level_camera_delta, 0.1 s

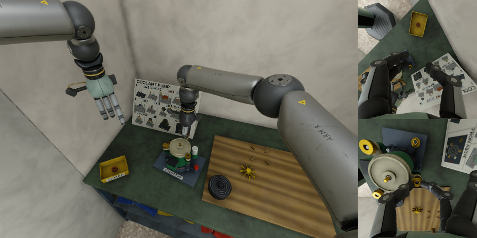R 37 593 494, -1 100 -1, 26 1 96, 11, tips 0 -15 144, 23 102 129, 0 13 146, -23 102 129. L -259 401 445, 0 100 -1, -51 0 86, 35, tips 0 27 145, 23 -26 146, 0 -26 146, -23 -103 129. Base. Head -1 45. Camera 1626, 0 71 70, 100 0 0

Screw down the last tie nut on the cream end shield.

R500497500500500500491t500504499i500500500m500495498r500500500 L500500500500500500500t500500500i500500500m500500500r500500500 B500500500
